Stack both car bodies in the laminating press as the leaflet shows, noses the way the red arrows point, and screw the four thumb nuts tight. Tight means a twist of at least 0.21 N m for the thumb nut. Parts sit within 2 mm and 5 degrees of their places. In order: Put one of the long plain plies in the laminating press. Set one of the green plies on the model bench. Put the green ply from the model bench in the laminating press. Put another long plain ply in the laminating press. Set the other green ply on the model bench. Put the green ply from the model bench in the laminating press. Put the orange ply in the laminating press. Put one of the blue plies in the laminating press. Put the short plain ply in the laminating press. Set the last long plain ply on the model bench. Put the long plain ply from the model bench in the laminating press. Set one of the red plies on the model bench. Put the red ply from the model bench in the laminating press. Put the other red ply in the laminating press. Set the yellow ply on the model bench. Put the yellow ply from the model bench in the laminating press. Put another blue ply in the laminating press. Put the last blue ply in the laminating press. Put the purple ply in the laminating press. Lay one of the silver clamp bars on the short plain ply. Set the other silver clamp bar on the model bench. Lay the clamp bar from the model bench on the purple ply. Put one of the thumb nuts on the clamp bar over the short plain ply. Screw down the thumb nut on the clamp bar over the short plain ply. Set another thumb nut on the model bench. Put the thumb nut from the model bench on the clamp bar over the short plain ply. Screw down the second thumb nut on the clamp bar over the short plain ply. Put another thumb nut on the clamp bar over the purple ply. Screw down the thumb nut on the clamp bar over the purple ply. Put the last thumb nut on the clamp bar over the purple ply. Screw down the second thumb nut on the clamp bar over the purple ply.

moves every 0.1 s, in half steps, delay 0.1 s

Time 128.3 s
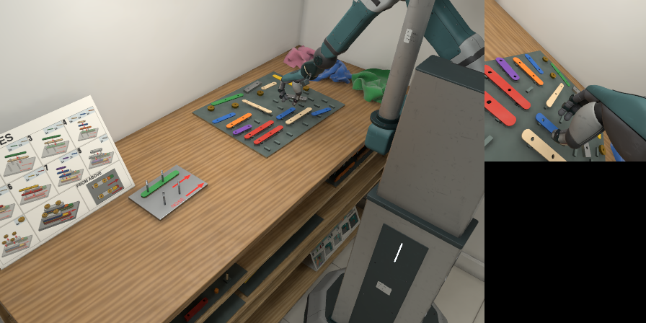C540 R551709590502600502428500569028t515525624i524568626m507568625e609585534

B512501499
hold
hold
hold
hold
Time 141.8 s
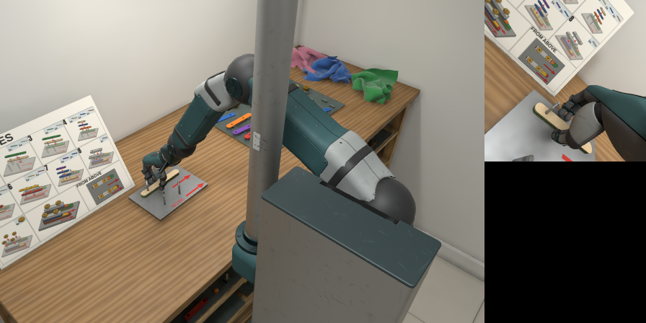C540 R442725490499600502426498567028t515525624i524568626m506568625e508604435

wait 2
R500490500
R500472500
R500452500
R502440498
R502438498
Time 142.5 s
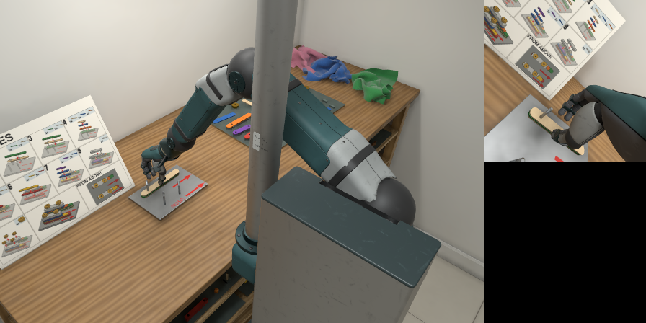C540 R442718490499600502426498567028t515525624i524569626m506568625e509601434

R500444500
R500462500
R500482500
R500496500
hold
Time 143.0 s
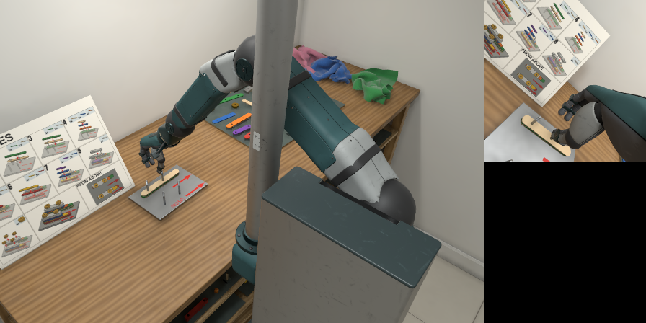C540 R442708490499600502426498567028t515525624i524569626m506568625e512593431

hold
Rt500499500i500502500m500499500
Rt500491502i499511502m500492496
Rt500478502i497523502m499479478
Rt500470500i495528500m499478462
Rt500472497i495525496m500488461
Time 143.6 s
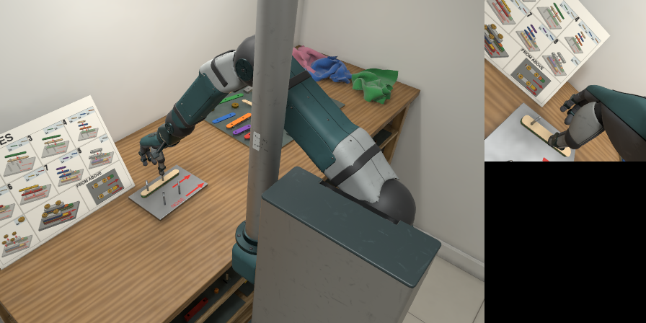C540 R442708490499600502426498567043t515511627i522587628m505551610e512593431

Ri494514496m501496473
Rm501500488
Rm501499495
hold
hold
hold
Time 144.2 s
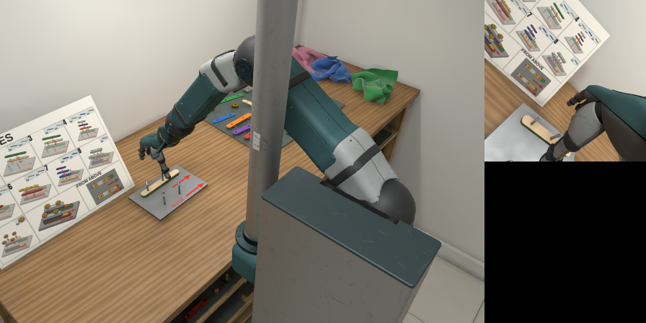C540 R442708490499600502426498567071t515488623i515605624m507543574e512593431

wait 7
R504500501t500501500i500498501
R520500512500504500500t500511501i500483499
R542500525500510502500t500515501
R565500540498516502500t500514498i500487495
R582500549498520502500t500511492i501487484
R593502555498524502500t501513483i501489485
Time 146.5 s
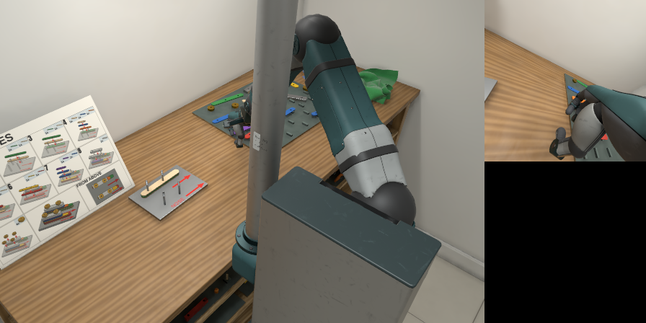C540 R506709527493600500473498596017t517523606i517568607m506543574e541589447

R602502559499526504500t500503499i501498499m500500499
R598500559500524502500t500500501i500503501m500500501
R593500553500520502500
R579502544500518502500
R560500535500514502500t500499500
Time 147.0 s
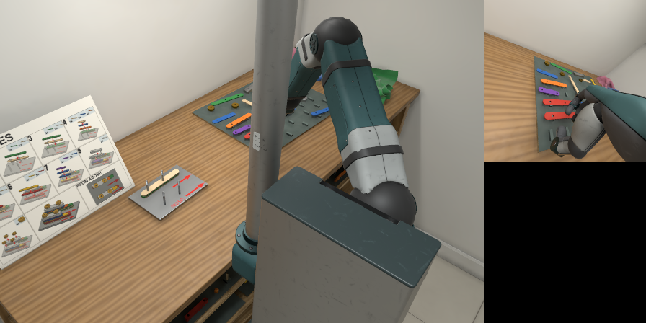C540 R528709539490600501492498600016t517525606i518569608m506544574e550592452

R535500519
hold
hold
hold
B502500500
B506500500
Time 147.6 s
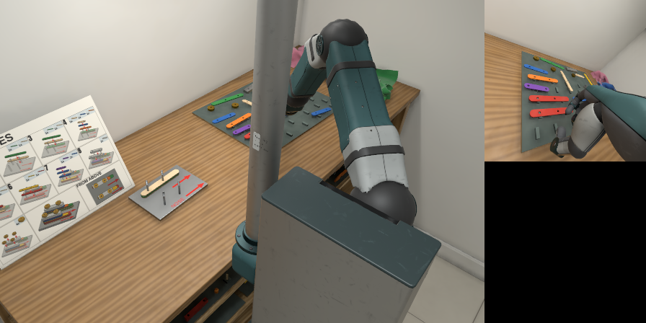C540 R534709543490599501497498600017t517525606i517570608m506544574e554593454

B513500500
B521500499
B529500499
B536500498
B543500498
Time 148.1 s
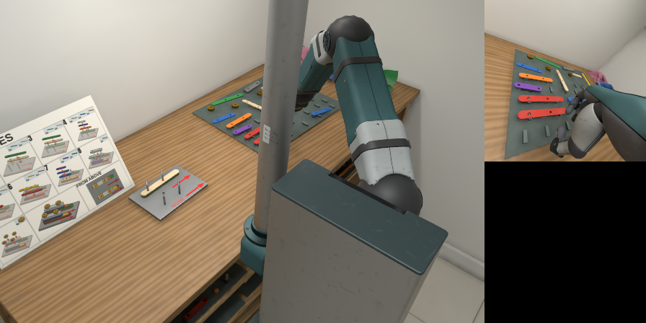C540 R541709550490599501497498600017t517525606i517570608m506544574e562593463

B549500497
B554500497
B559500497
B563500497
B567500497
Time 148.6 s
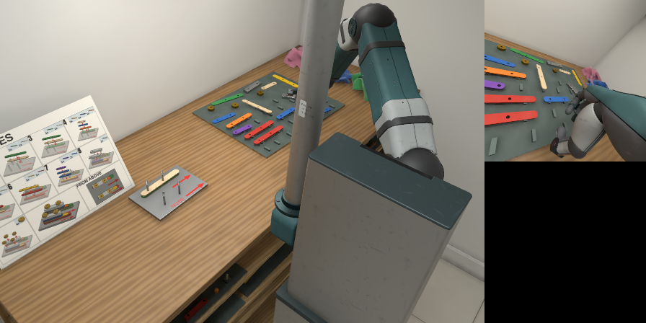C540 R558709569490599501498498600017t517525606i517570608m506544574e577593480

B570500497
B572500497
B574500496
B575500496
B575500496
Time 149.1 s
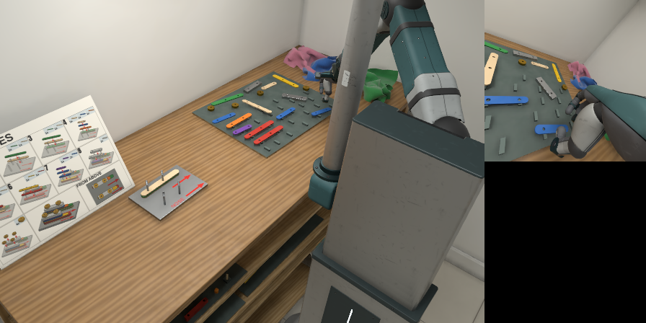C540 R587709600490599501499498600017t517525606i517570608m506544574e608593514

B574500496
B573499496
B570500497
B567500499
B563500498
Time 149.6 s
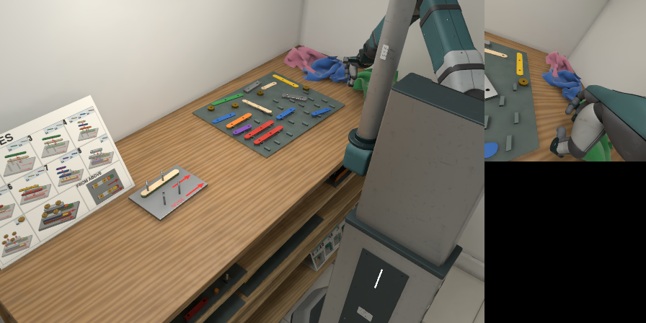C540 R612709626490599501500499600017t517525606i517570608m506544574e629593537

B559500497
B554500498
B548500498
B542500497
B536500498
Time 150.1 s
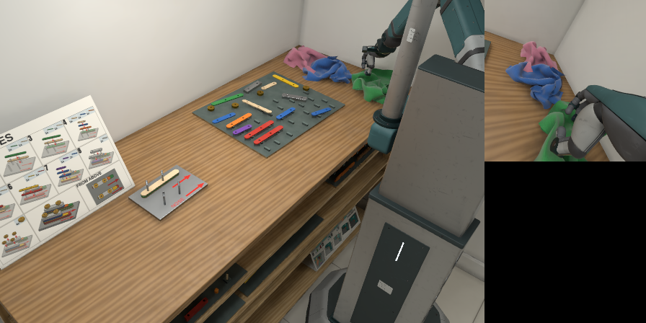C540 R635709650490599502501499600017t517525606i517570608m506544574e653593562

B529500498
B522500499
B514500500
B506500500
B501500503
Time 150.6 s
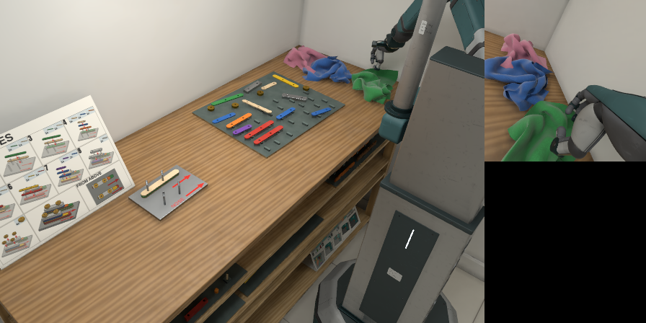C540 R644710659490599502501499600017t517525606i517570608m506544574e660593569

B500500510
B500500518
B500500526
B500500533
R498498498 B500500541
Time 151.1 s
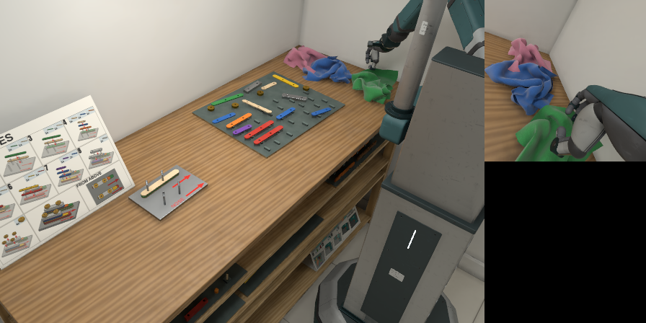C540 R637709658490599501497498600017t517525606i517570608m506544574e656593569

B500500547
R498500500 B500500553
B500500559
B500500565
B500500570
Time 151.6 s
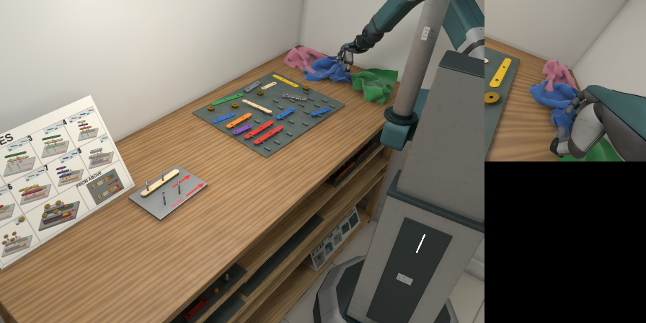C540 R602709650490599499477498597017t517525606i517570608m506544574e637593567

B499500574
B499500578
R499500497 B500500581
B500500584
R500500500 B500500586
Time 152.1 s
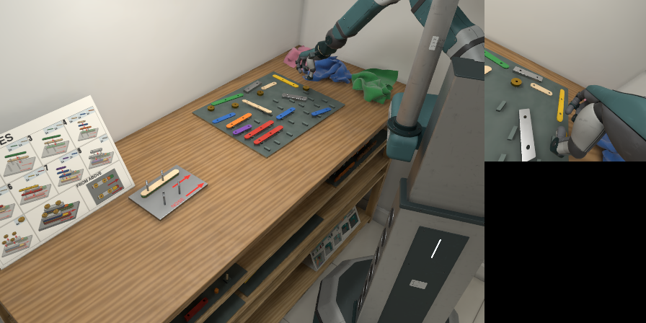C540 R559709628490599496451498587017t517525606i517570608m506544574e615593557

B500500587
B500500587
B500500587
B500500585
B500500583
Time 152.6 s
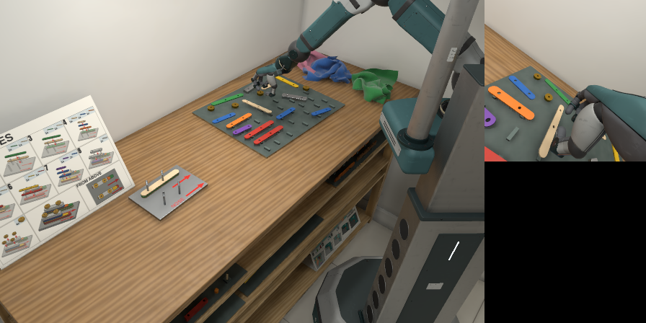C540 R519709590492599493426499567017t517525606i517570608m506544574e595593540

B500500581
B500500578
B500500574
B500500570
B500500564
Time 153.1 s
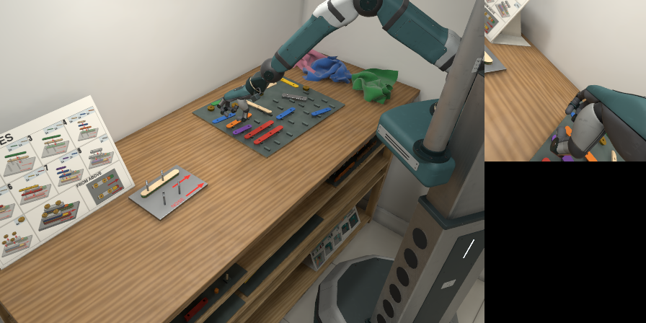C540 R497709550494599492411499546017t517525606i517570608m506544574e584593524

B500500559
B500500552
R500498502 B500500546
B500500538
B500500531
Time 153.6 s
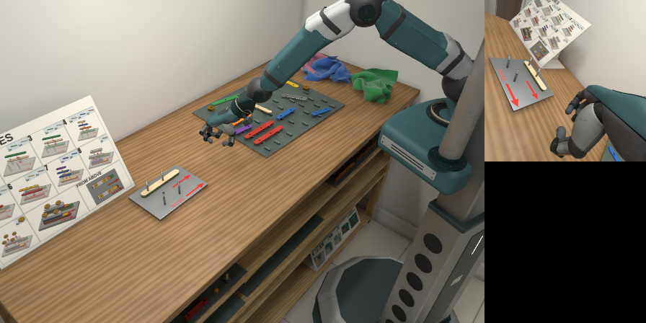C540 R487709516496599491404498527017t517525606i517570608m506544574e578593508

B500500524
R500500502 B500500517
B500500508
hold
hold
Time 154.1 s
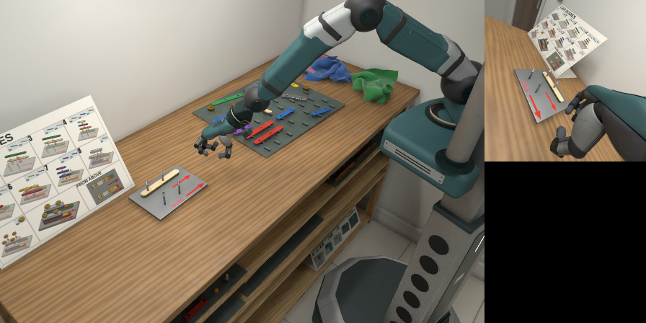C540 R485709502497599491402498519017t517525606i517570608m506544574e576593502

R501500524500504500500 B500500500
R499500550498510500500
R498500578498516500500
R499500594498520500500
R499500606498522500500
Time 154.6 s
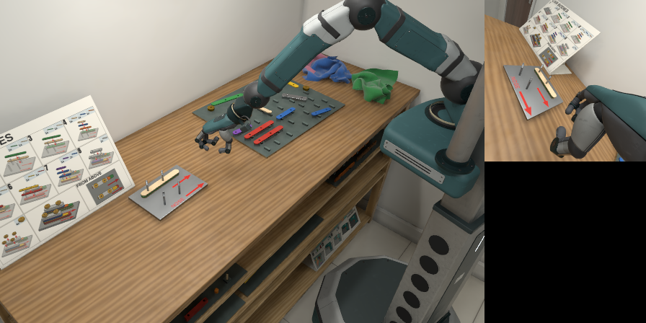C540 R485709512496599490403499525017t517525606i517570608m506544574e576594506

R499500614498524502500
R499500616498524502500
R499500616498522500500
R501500616498522500500
R501500616498522502500
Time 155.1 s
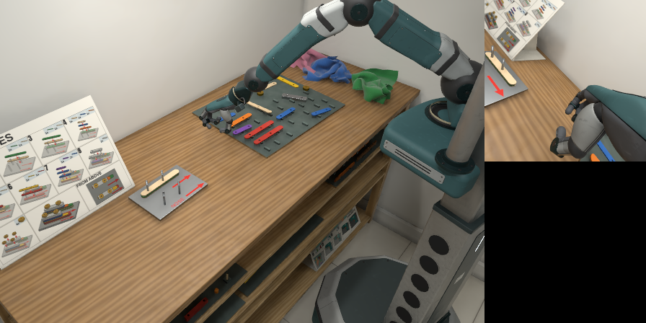C540 R485709543493599488411499546017t517524606i517570608m506544574e577598521

R501500616498522502500
R499500616498522502500
R499500616498520502500
R499500616498520502500
R501500616498520502500
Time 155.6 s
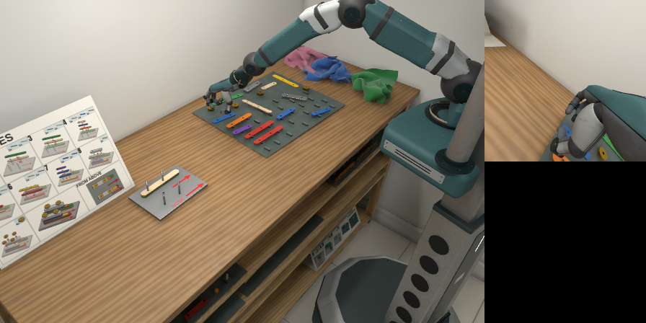C540 R485710572489599487422500562017t517524606i517570608m506544574e579606534

R501500616498520502500
R501502616498518502500
R501502616498518502500
R501500612498518502500
R501500604498516502500
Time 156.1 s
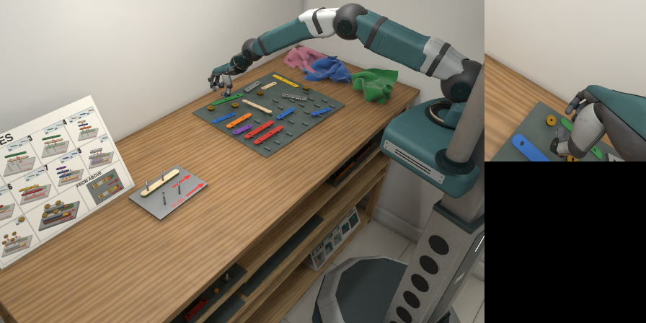C540 R485710599486598487433500574017t517524606i517570608m506544574e580618543

R500500588500512502500
R500500566500510504500
R501498536
R500498514
hold
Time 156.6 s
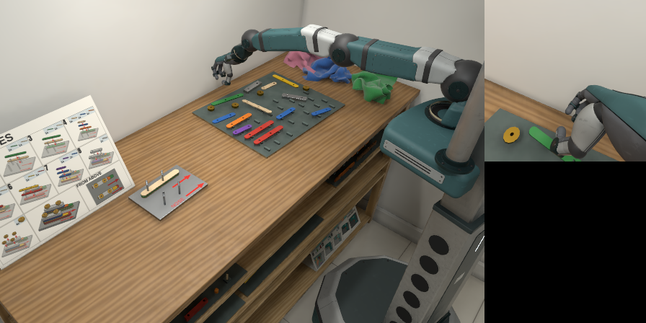C540 R485710618483598487441500581017t517524606i517570608m506544574e583643550

R500502502
hold
R502502500
R508516502500500500500
R518532506500502500500
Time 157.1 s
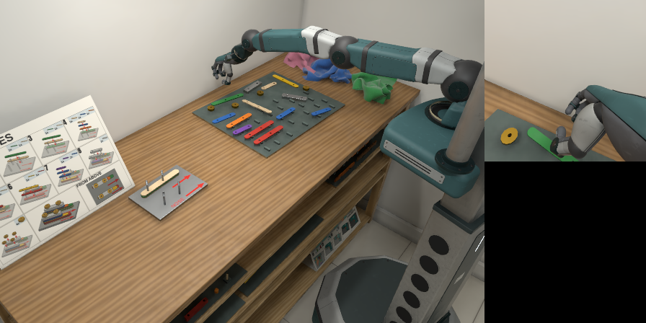C540 R486710619483598488441500581017t517524606i517570608m506544574e583643550

R528552507500504500500
R532560507500504500500
R528560503500504500500
R518554504
R510544504
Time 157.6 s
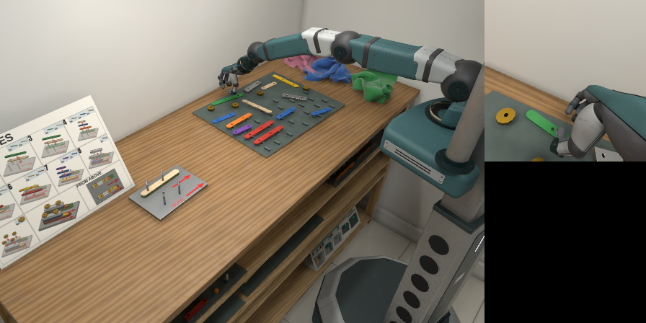C540 R492723620483598488443500582017t517524606i517570608m506544574e584640552

R504534502
R502518500
hold
hold
R500500500
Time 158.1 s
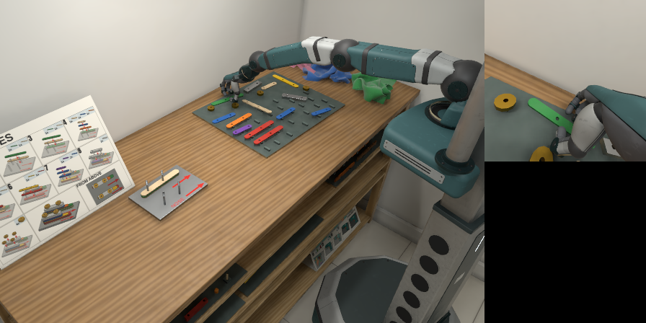C540 R493730620483598488443500583017t517524606i517570608m506544574e584646552

R500502502
R500504500
R500506500
R500508500
R500506500
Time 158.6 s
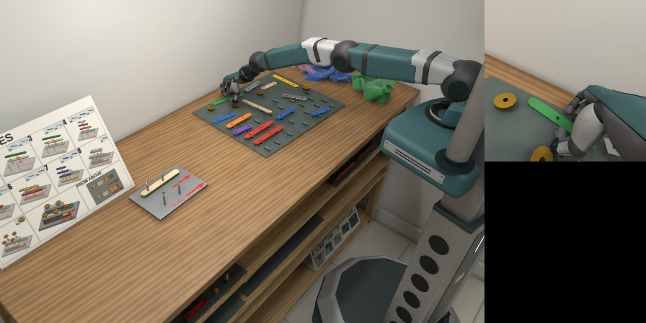C540 R493731620483598488443500583017t517524606i517570608m506544574e585648552

R500504500
R500504500i499500500
hold
hold
Rt500505500i500495500
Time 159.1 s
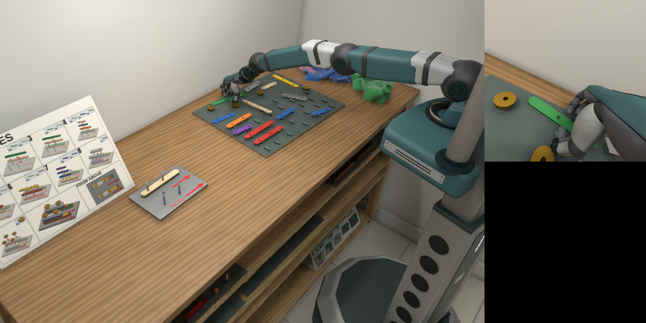C540 R493731620483598488443500582017t517524606i517569608m506544574e585650552

hold
Ri500495500
Ri501495500
R500504500i501495500
Rt500502500i500495500
